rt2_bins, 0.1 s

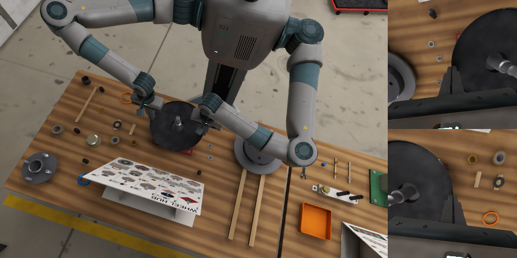R 414 -277 96, 1 1 -100, -1 -100 -1, 2. L 412 -19 95, -1 1 -100, -1 -100 -1, 2. Base. Camera 819 -5 1044, -39 -6 -92, -29 95 6

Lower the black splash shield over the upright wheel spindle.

0 128 128 128 128 128 128 255 128 128 128 128 128 128 255 128 128 128
